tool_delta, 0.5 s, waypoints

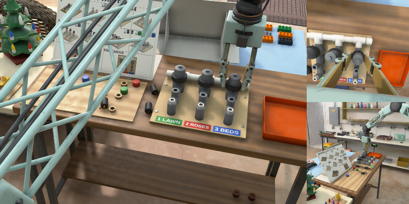R 300 772 1066, 0 100 0, 96 0 -27, 53. Base. Camera 1662, 2 63 77, 100 -3 0

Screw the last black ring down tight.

R501500500500500593494 B500500500
